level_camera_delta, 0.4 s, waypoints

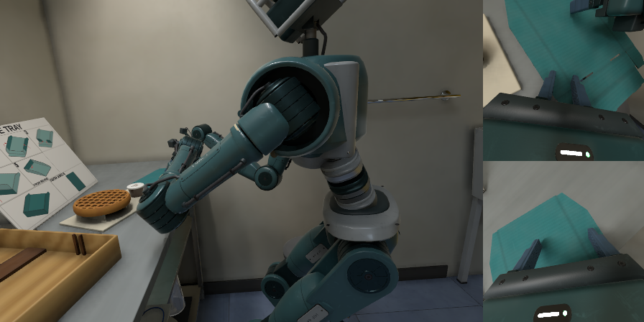R -287 326 1150, -61 72 33, 53 6 85, 90. L -229 329 968, -32 72 62, 87 -4 50, 30. Base. Camera 1147, -2 26 96, 100 6 0

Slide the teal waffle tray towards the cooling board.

R502502499499495500500 L500502500 B500500500
